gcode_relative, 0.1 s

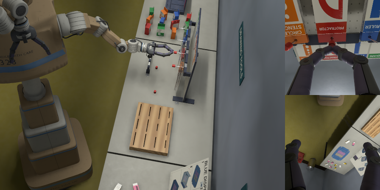R 252 49 702, 9 0 -100, 0 100 0, 126, tips 0 -74 146, 0 74 147. L 52 831 264, 50 87 3, -87 50 0, 0, tips 0 8 146, 0 -7 147. Base. Camera 1220 87 1729, -51 26 -82, 36 93 7

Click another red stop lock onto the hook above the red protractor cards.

T2 G91 G1 X1.4 Y1.7 Z0.0
T2 M100 (thumb) 0.0 -2.3 -0.8
T2 M100 (index) 0.0 3.0 -0.9
